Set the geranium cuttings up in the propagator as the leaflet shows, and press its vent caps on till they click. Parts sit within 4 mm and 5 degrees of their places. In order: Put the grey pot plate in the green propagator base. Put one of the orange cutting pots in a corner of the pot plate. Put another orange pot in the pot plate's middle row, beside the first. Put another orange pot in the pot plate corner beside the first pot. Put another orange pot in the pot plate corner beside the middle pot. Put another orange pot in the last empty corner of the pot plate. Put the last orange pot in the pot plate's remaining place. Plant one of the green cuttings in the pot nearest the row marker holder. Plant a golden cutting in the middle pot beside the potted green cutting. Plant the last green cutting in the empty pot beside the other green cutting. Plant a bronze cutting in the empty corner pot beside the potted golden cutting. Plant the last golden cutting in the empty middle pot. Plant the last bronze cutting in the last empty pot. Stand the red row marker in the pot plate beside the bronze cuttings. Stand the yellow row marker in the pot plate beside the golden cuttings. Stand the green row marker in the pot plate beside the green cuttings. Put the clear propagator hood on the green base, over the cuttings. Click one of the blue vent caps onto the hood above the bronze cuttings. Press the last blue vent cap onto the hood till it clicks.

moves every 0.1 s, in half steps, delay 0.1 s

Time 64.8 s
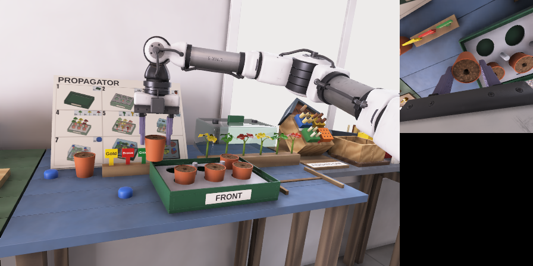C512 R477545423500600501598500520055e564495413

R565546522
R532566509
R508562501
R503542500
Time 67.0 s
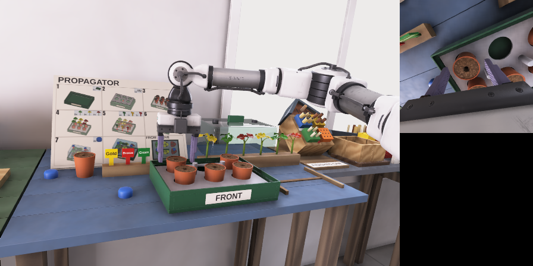C512 R489557428500600501598500521076e579501416

R457418506514480506500
R429438507515476508500
R405472507514476506500
R393498506512478505500
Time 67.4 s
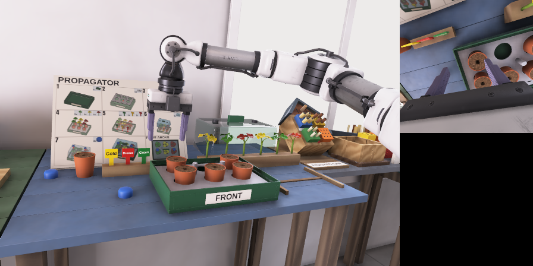C512 R479542429495599509594502534076e573494414

R389512508512478505500
R389516508512480508500
R389518508512480508500
R389518508512480508500
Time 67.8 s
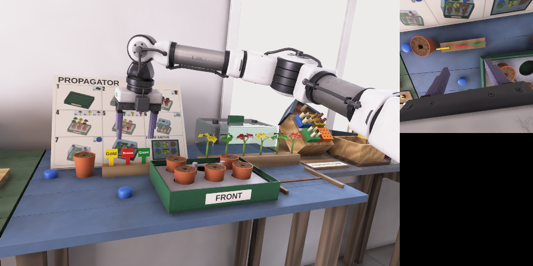C512 R457544430489598516588502547076e555496411

R388518506514480506500
R389518508514482506500
R392520508512482508500
R402522507512482508500
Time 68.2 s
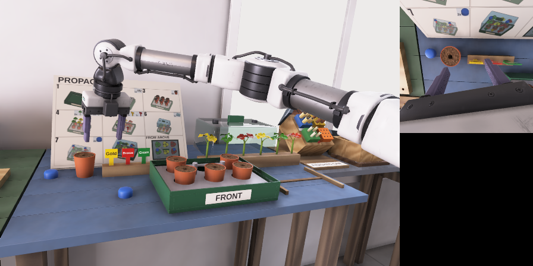C512 R435547432483596522581501559076e535500402

R432526504511484506500
R464528502508490503500
R490520504
R497510503501498501500
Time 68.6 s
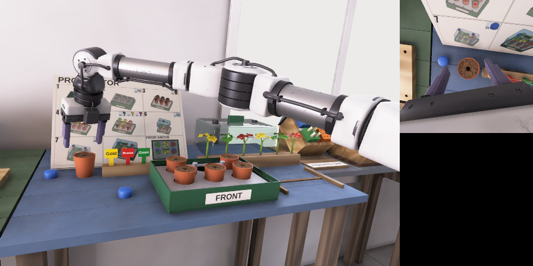C512 R423552432478594526575500566076e523504394

hold
hold
hold
R503510497
R504522496
